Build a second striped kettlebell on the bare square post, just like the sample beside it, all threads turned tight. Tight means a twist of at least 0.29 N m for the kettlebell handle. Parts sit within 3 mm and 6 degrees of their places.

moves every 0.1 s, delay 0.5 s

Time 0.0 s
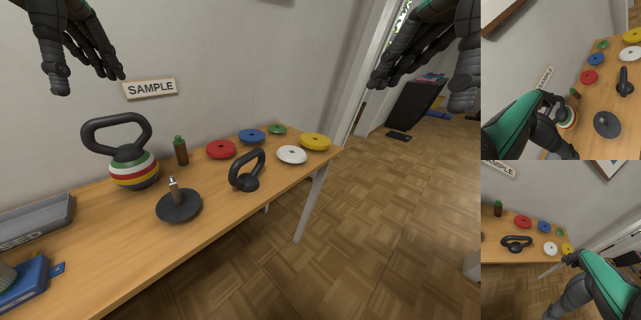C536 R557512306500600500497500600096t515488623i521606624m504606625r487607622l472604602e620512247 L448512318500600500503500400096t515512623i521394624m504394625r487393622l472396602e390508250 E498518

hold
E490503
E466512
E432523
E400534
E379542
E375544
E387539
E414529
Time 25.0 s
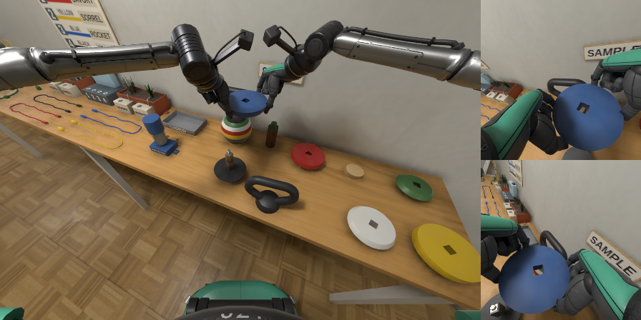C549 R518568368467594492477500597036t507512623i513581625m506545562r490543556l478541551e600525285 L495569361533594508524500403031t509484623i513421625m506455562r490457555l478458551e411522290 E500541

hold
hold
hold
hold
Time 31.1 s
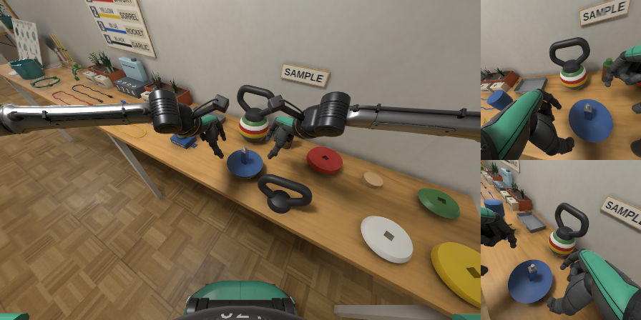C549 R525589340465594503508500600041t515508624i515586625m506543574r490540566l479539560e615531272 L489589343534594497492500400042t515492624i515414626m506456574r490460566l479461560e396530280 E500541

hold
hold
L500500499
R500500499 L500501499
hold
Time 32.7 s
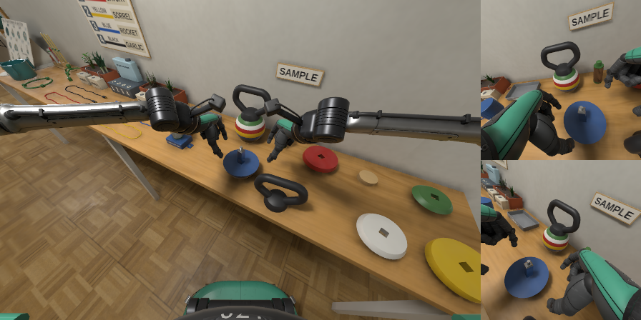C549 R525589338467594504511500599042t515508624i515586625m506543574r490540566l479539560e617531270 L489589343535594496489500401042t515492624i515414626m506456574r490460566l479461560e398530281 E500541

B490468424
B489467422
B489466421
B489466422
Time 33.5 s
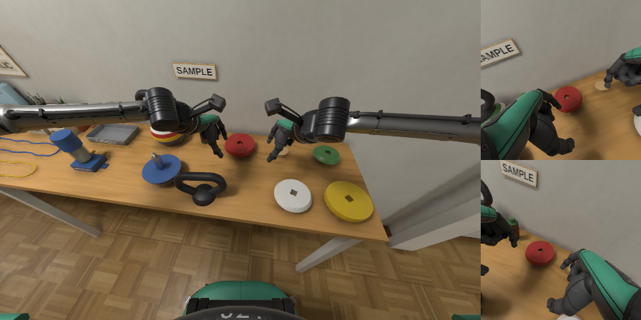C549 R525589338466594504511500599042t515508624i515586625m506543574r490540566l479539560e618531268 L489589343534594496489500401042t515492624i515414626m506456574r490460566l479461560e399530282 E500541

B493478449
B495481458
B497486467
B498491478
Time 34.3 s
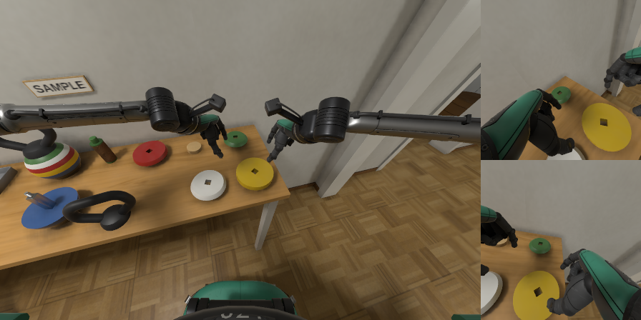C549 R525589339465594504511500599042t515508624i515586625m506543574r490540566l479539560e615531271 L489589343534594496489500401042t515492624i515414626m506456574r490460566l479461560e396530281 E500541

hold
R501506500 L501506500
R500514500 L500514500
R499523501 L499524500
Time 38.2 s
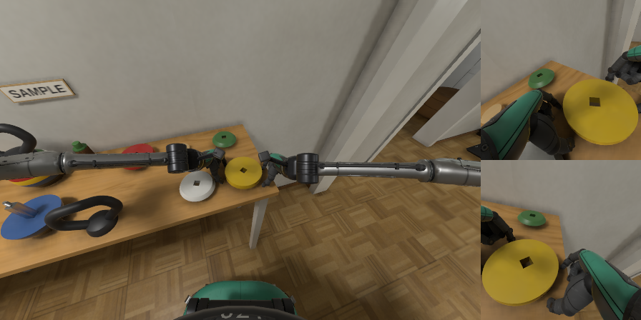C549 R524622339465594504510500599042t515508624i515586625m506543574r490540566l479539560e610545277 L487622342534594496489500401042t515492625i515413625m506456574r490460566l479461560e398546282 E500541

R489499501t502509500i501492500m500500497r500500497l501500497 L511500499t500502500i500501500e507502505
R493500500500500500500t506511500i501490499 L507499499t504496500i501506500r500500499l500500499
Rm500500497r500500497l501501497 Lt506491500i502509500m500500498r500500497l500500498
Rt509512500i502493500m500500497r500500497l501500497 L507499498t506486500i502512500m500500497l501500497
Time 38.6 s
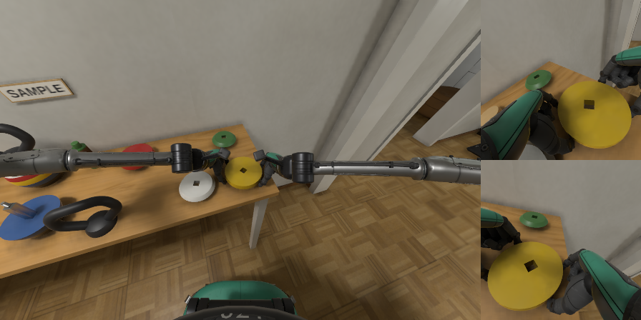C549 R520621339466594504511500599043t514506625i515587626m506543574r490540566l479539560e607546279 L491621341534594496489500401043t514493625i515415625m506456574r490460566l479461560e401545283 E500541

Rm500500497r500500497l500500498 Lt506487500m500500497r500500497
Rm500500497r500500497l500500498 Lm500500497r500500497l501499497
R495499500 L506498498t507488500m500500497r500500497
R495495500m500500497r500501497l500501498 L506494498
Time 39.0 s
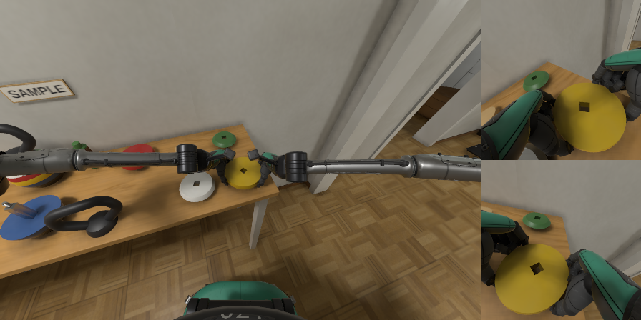C549 R518621339466594503511501599043t508506624i514584625m506544571r490540563l479539556e606546281 L493622341533594496490500401044t511494624i514415625m506456573r490460565l479461559e402546284 E500541

R495489500 L506488498t508488501m500500497r500500497l500500498
R495480500t507510501i502492500m500500497l500501498 L506479499
R495468500r499501499 L506468498t509489501m500500497r500499497l500500498
R494455499e503479500 L506456497e495478499
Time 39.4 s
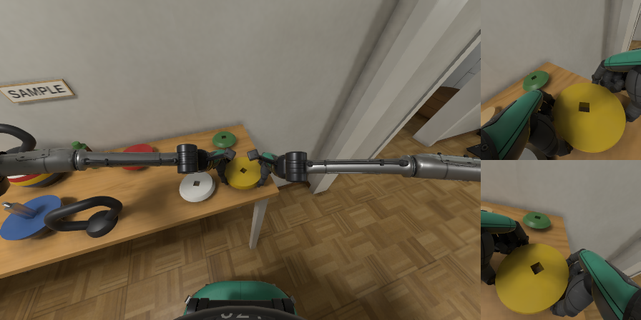C549 R518621339466594503511501599043t508507624i514585625m506544567r490540559l479540554e606546281 L493622341533594496490500401043t510493624i513416625m506456569r490460561l479460555e402546284 E500541

R494445500m500501499r500501499l500501499e503473500 L505446498t510489500m500500497l500499498e495473498
R490441503e500473502 L501441501501501499500m500499498r499499499e493473495
R483445507501498501500e493477507 L494445505501500499500e492476492
R469462517501496501500m500501499r500501499e478484518 L480462513500498499500e489484489
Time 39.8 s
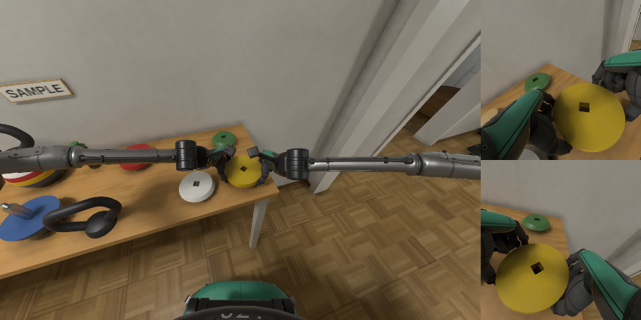C549 R518616338467594503511501599042t506508624i513585625m506544564r490541557l478541551e607544279 L493616341533594496490499401043t510493624i513415625m506456566r491460558l479460553e401543283 E500541

R456478527501495500500 L466479521500496499500r500499499l500499500e488492487
R448489531500494500500 L459490526500495499500e487497486
R447492532501494501500 L457493527501496499500e489499487
R450492530502494501500 L460492525501496499500e491499489
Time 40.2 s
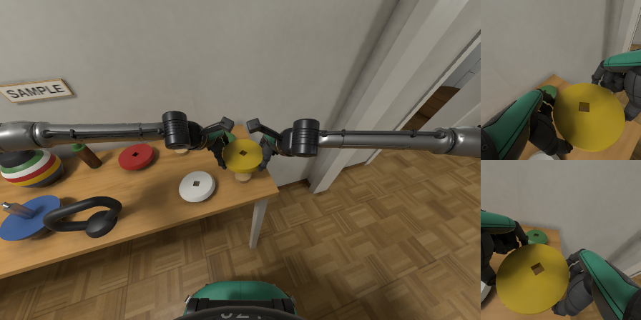C549 R516595340466594503511500599042t505508624i513585625m506545563r490542556l478542551e607534280 L490595342533594497491500400043t511493624i513415625m506455563r490458557l478459551e397533281 E500541

R454491527502494501500 L465492522501496499500e494500493
R464491520 L474492517501497499500e496498495
R474491513501497502500 L484492512501498500500e498498497
R484491505 L495491505
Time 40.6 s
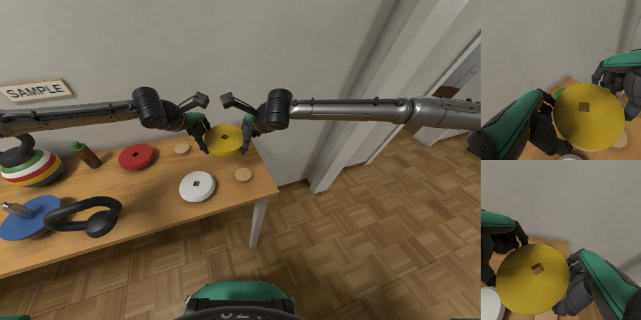C549 R498592353467594500503501600042t505508624i513585625m506545562r490543556l478542550e591532291 L473592353533594499498499400043t511493624i513415625m506455563r490458556l478458551e391532274 E500541

hold
R495492497502500501500
L506492499
R495492498 Lt510489500i502511500r500499500
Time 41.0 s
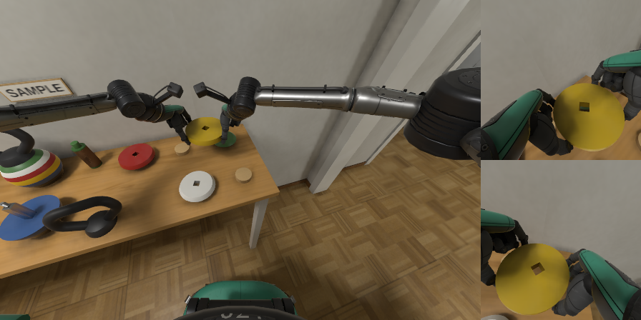C549 R484592363467594498497501600042t505508624i513585625m506545562r490543556l478542550e576533297 L459592361534594500504499400043t511493624i513415625m506455563r490458556l478458551e389532272 E500541

hold
hold
B501503506
B503509518
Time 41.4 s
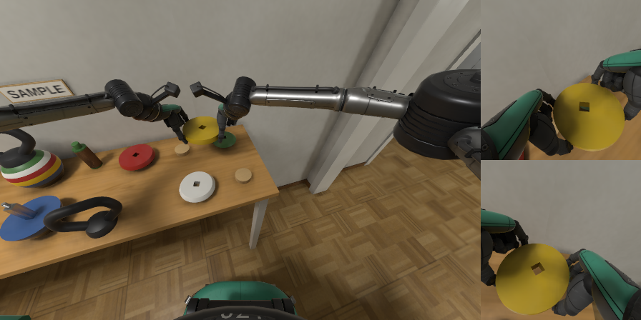C549 R483592364467594498497501600042t505508624i513585625m506545562r490543556l478542550e575534297 L458592362533594500504499400043t511493624i513415625m506455563r490458556l478458551e389532272 E500541

B504516531
L501494499501500498500 B506522542
B507528553
B508533562
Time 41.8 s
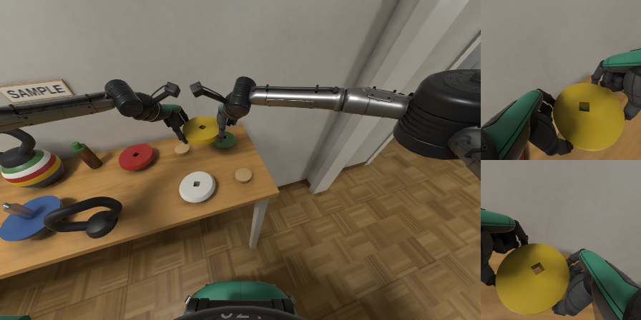C549 R483592364467594498497501600042t505508624i513585625m506545562r490543556l478542550e574534297 L458592362533594501504499400043t512493624i513415625m506455563r490457556l478458551e388532272 E500541

B508536569
B509537574
B509539576
B509539575
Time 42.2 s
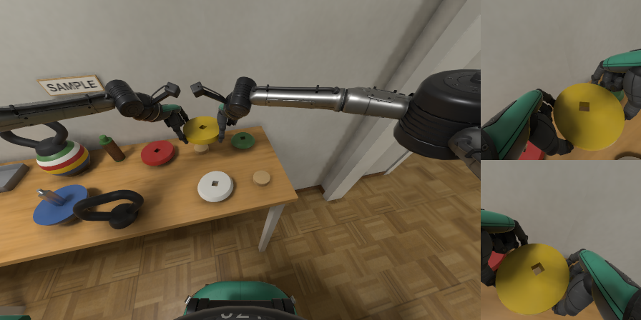C549 R483592364467594498497501600042t505508624i513585625m506545562r490543556l478542550e574534297 L458592362533594501504499400043t512493624i513415625m506455563r490457556l478458551e389532271 E500541

B508538573
B508535568
B508532561
B507527552
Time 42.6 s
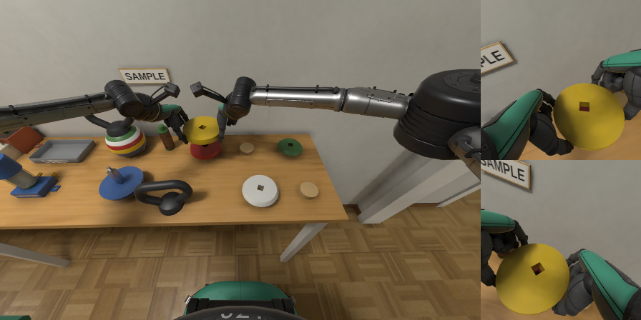C549 R483592364467594498497501600042t505508624i513585625m506545562r490543556l478542550e574534297 L458592362533594501504499400043t512493624i513415625m506455563r490457556l478458551e389532271 E500541

B506521542
B504515530
B502509517
hold
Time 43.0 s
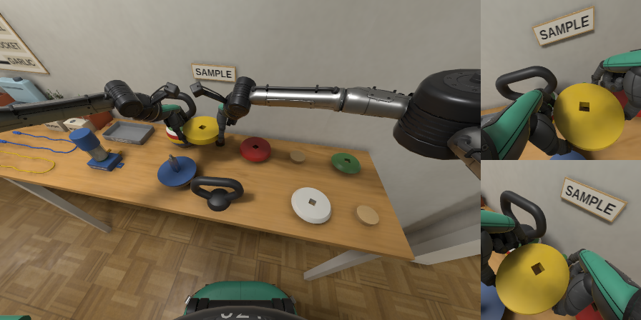C549 R483592364467594498497501600042t505508624i513585625m506545562r490543556l478542550e575534297 L458592362534594501504499400043t512493624i513415625m506455563r490457556l478458551e390532271 E500541

hold
hold
hold
hold
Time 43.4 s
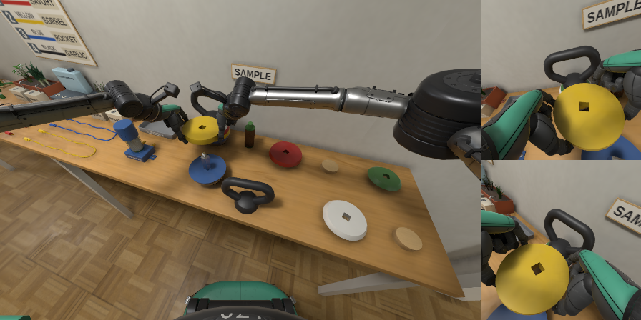C549 R483592364467594498497501600042t505508624i513585625m506545562r490543556l478542550e575534297 L458592362534594501504499400043t512493624i513415625m506455563r490457556l478458551e390532271 E500541

hold
hold
hold
hold
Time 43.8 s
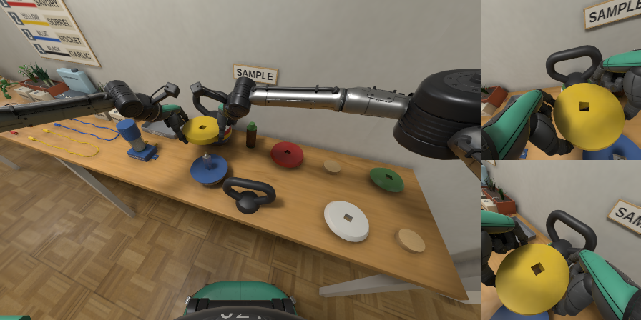C549 R483592364467594498497501600042t505508624i513585625m506545562r490543556l478542550e574534297 L458592362533594501504499400043t512493624i513415625m506455563r490457556l478458551e389532272 E500541

hold
L505492499
hold
hold
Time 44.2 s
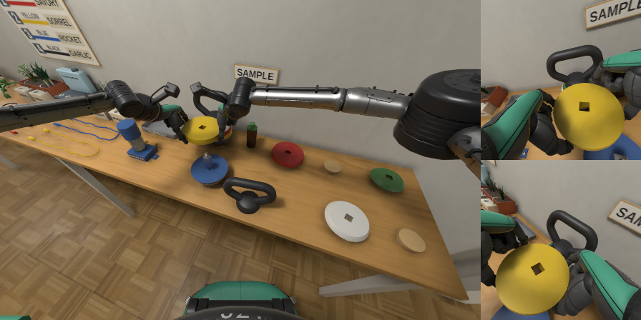C549 R483592364467594498497501600042t505508624i513585625m506545562r490543556l478542550e575534297 L458592362533594501504499400043t512493624i513415625m506455563r490457556l478458551e389532272 E500541

hold
R497492489 L507492491501501499500
R498492480 L509493482
R500491469500500500500 L512493471500501498500
R502491460500501499500 L513493462500502498500
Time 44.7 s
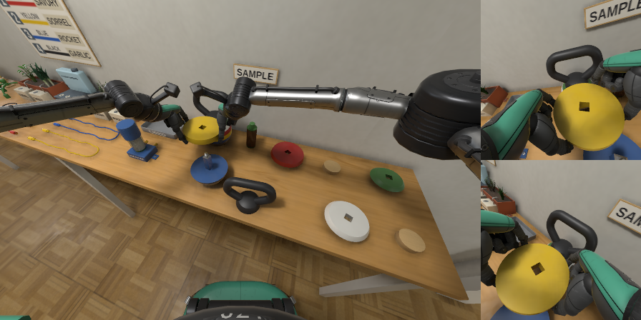C549 R483592364467594498497501600042t505508624i513585625m506545562r490543556l478542550e575534297 L458592362533594501504499400043t512493624i513415625m506455563r490457556l478458551e389532272 E500541

R502492458e515492495 L514494460500502498500
R502495462500500500500e511492496 L513496463500502497500
R500501474500500500500 L511503475
R497508486 L508510488
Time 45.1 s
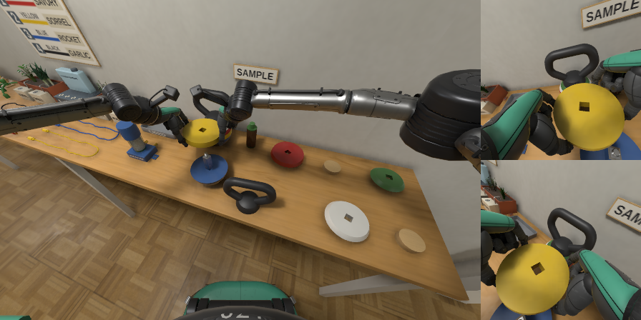C549 R485592357467594498498501600042t505508624i513586625m506545562r490543556l478542550e579533296 L459592355534594501504499400043t512493624i512415625m506455563r490457556l478458551e386533268 E500541

R495510495 L507511496
R495508498 L506508498
R495504498 L506504498
R495502497 L506502498
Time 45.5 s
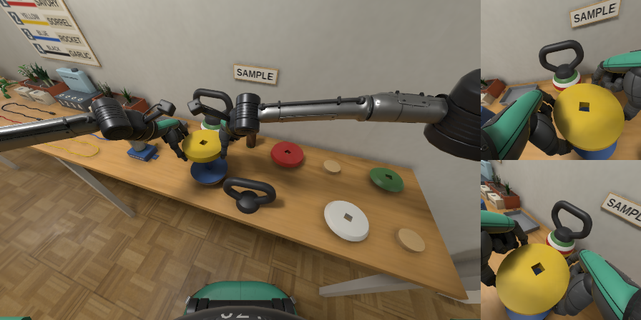C549 R487593343469595499499501600042t505508624i513585625m506545562r490543556l478542550e584532295 L462594342536593500502499400043t512493624i512415625m506455563r490457556l478458551e382534261 E500541

R495499497 L506500498
hold
hold
L505493498
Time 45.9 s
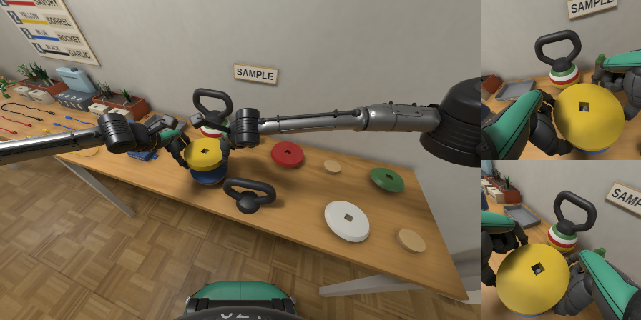C549 R487600342469595498499502600042t504508624i513585625m506545562r490543556l478542550e584535294 L462600341536593500502499400043t512493624i513415625m506455563r490457556l478458551e382536261 E500541

R494494497 L505494498
R494502498 L505503498e502497504
R494511498 L505512498e503499506
R494515498 L505515499e503503506
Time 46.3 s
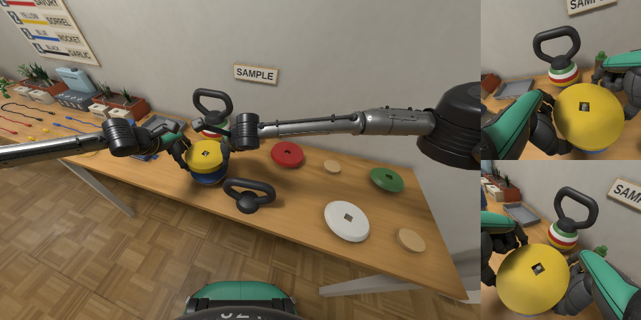C549 R488601342469595498499502600042t504509624i513586625m506545562r490543556l478542550e584536294 L462602341536593499502499400043t512493624i512415625m506455563r490457556l478458551e382537261 E500541

R494512497 L505513499e503506505
R496506497 L504507498
R497501498 L502501498
R498499497 L500500498
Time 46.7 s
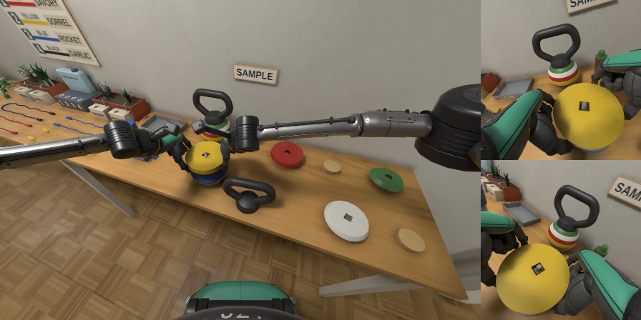C549 R487605342469595498499502600042t504509624i513586625m506545562r490543556l478542550e583538295 L462606341536593500502499400043t512492624i512415625m506455563r490457556l478458551e383537262 E500541

R500500498 L499501498
R501501498 L498503499
R501501499t508510500i502488500 L498502499
R502502499 L497503499t503491500
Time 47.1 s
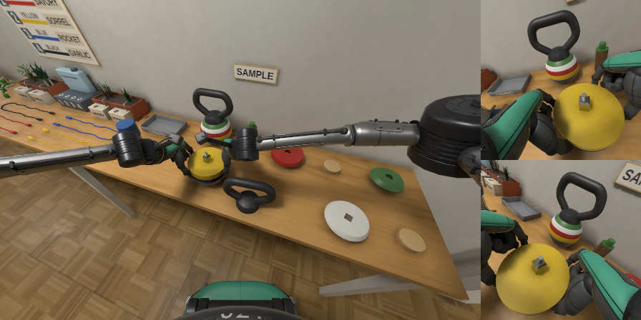C549 R488610342469595499499501600042t505509624i513586625m506545562r490543556l478542550e583541295 L462611341537593500502500400042t513492624i513415625m506455563r490457556l478458551e383539263 E500541

R503502499t506511500e502497499 L497503499t502494500i501506500
R507498499t506505500i502495500m500499503r500499502l500499501 L493498500t501499500i500499500
R510492499t505494500i501505500m500499506r500498506l501499503 L489492500t500503500i500495500
R508478499t503486500i500514500m500498508r500497507l501498507 L491478500t499505500i499494500
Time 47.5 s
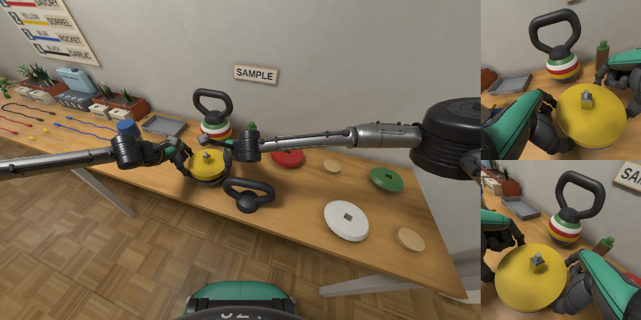C549 R489611342469595499499501600040t509510624i514585625m506545562r490543556l478542550e584542295 L460612341536593500501500400039t517491625i513418625m506455563r490457556l478458551e383539263 E500541

R505463500t500497500i499502500m500500506r500499507l500499505 L498463500t499502500i501497500m500501505r500502503l501502503
R505453502t500499500i500499500m500500506e510475496 L504453501t498502500i501497500m500500506r500501503l500501503
R511453504500499500500r500500502l500500502e514474493 L512453503499499501500m500500506r500502506l500501504
R528468510500498500500i500501500r500500502e524482486 L529468507499498501500i501498500m500500505r500500504l500501502
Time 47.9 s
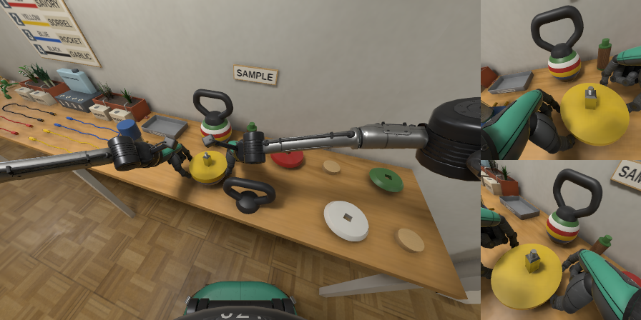C549 R492611342468595499499501600033t514514624i516580626m506544565r490541558l478541552e587540293 L457612341537593500501499400036t518488625i513420625m506455563r490457556l478458551e382539260 E500541

R544486516500496501500 L546485512500497501500m500501505r500500504l500500502
R552496520500495502500l500500501 L554494515501496502500r500500502l500500502
R553499520500496502500 L555497514501495502500r500500502e534495545
R550498518500496501500 L552497513501495501500m500500501l500500502e537494541
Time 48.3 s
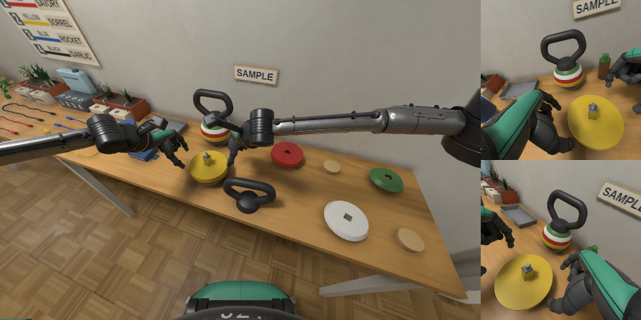C549 R495593343468595499498500600042t515508624i515585626m506544574r490540565l478540557e592531291 L458594342537593500502499400042t515492625i514415625m506455569r490459560l478459554e381534259 E500541

R545497516500496501500 L547496512501496501500r500501501e537496535
R535498513500497501500 L536496509500497501500r500501501e532497526
R524499508500498500500 L525498506r500501501l501501501
R511499504 L512499503501499500500l501501501
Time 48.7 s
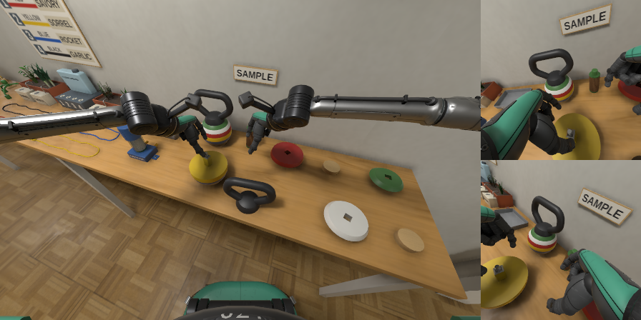C549 R516589350466594497492500600043t515507624i515586626m506544574r490540566l478540559e606531281 L479590347535594502508499400043t515493625i515414625m506456574r490459564l478460557e392532277 E500541

L503500500
hold
hold
hold
